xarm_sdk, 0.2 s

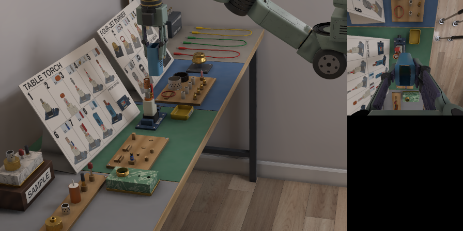R 734 291 258, 1 0 -100, -100 -7 -1, 37. Base. Camera 14 1856 877, 35 -82 -44, -93 -37 -6
arm.set_servo_cartesian([734.1, 291.4, 258.3, -179.5, -0.1, -85.8])
arm.set_gripper_position(259)
base.move(0.0, 0.0, 0.0)

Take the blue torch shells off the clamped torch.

arm.set_servo_cartesian([702.8, 298.3, 232.3, -179.9, 0.1, -85.8])
arm.set_gripper_position(236)
base.move(-0.1, 0.0, 0.0)
